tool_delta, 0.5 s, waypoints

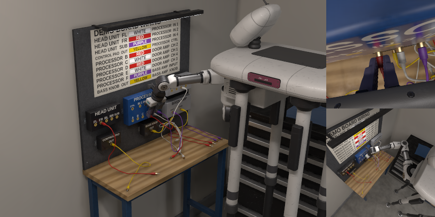R -68 911 2159, -30 91 29, 70 1 71, 11. Camera 1117, 0 38 93, 100 0 0

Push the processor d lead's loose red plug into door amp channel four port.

R500500498500502500515
